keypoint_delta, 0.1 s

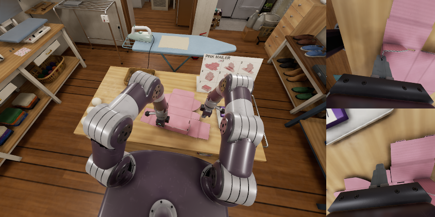R 292 807 452, 0 100 1, -29 0 -96, 0. L -5 789 375, 2 100 0, 30 0 95, 2. Base. Camera 849, 0 84 54, 100 0 0

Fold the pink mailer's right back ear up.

R499500499 L499500500499501496502501504 B500500500
